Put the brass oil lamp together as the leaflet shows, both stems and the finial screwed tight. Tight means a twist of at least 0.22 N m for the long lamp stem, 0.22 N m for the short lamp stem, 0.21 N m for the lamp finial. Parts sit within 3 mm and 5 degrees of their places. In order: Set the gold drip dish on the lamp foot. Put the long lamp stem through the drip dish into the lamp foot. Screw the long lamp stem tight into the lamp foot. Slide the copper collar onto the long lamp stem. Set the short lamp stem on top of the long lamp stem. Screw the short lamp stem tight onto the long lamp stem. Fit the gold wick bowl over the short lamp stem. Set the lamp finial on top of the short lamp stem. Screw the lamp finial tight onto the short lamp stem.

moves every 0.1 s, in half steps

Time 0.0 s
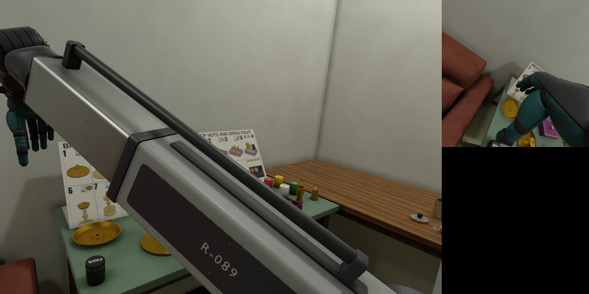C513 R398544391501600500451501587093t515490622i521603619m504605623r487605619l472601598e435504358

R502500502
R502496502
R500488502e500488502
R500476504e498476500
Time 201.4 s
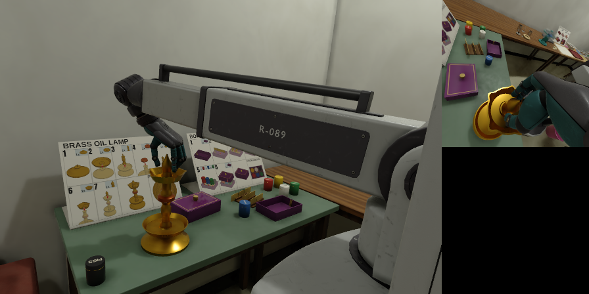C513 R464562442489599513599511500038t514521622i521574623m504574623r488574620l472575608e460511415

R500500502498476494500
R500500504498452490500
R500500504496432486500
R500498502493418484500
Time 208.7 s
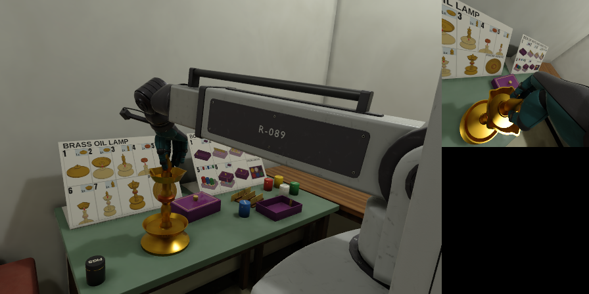C513 R463562441500600499528501596021t510529621i523565623m504565623r488561619l473563608e479513398

R504498504500526500500
R504498504500526500500t513527489
R504500504500524500500
R504500504500524500500
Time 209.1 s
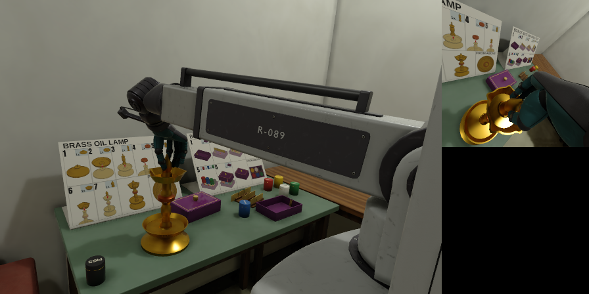C513 R464562442499600500543500590021t510529621i523565623m504565623r488561619l473563608e475513399

Rt515527489
hold
hold
hold
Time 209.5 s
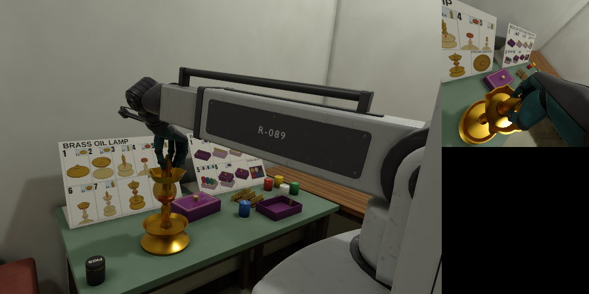C513 R464562441500600500547500588020t513529622i522566623m504562622r488561619l473563608e474513400

R498500506t510521492i498489497m500496499
R498500506500502500500t503507498i499496499m500499500
Rt500499500i501500500m500501500
Ri501500500m500501500r500501500l500501500
Rt501500500i500501500m500501500r500502500l500502500
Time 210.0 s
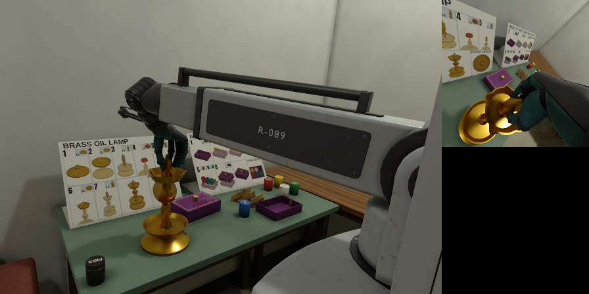C513 R464562442500600500548500588024t511526622i523567623m504564622r488561619l472563608e473513400

Rt501500500i500501500m500502500
Rt501498500i500503500m500504500r500504500l500504500
Rt502493499i500507500m500508500r500509500l500507500
Rt503491499i499509500m500510500r500510500l500512500
Rt502495500m500507501r500510500
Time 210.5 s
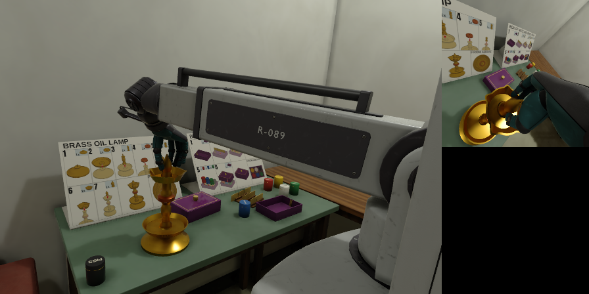C513 R464562442500600500548500588037t513521621i522574623m504572622r488570619l472571608e473513400

Ri499503500
Rt501501500i499499500
hold
hold
R502482502t500497500i500503500m501504500r500504500l500504499
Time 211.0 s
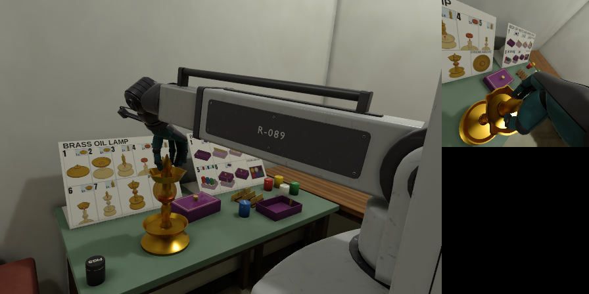C513 R464562442500600500548500588041t515520621i521576623m503575623r488576619l472577607e473513400

R502462502t500493501i500507501m501507500r500507500l500507498
R504438498t500490501i500510501m500510500r500510500l500508498
R510422492500498500500t500489501i500511500m500511500r500511500l500508498
R525426475500492500500t500488500i500510499m500511500r500511500l500508497
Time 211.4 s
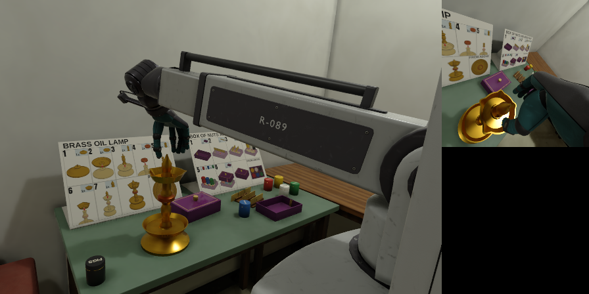C513 R465549441500600500547500588061t515510623i521586623m504585623r488586619l472586605e474502399

R539438461498486500500t500490500i500509499m500510500r500509500l500508497
R546448450498482500500t500494499r500506500l500507497
R546454450500482500500
R539466461500486498500l500502499
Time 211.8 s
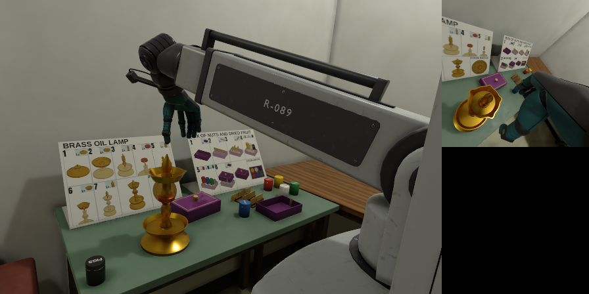C513 R473537431499600500537500593079t515501622i521594622m504595623r487595619l472595602e486493389

R527476473500490498500
R514488488
R506496498498498500500
hold
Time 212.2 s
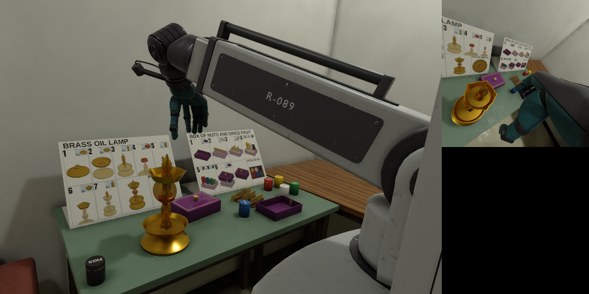C513 R477534427500600500532500595079t515501622i521594622m504595623r487595619l472595602e490491385

hold
hold
hold
hold
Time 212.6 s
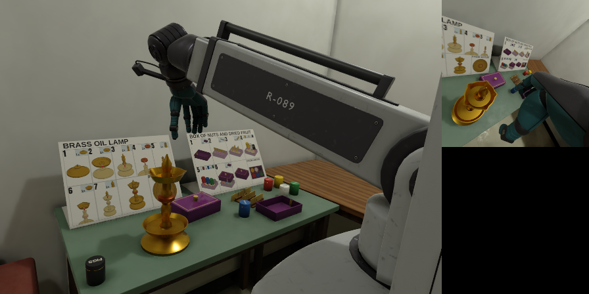C513 R477534427500600499532501595079t515501622i521594622m504595623r487595619l472595602e490491385

hold
hold
hold
hold
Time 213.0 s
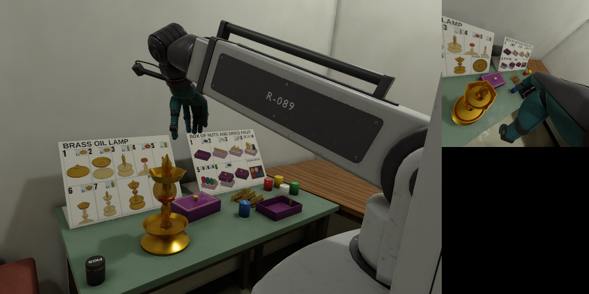C513 R477534427500600499532501595079t515501622i521594622m504595623r487595619l472595602e490491385

done
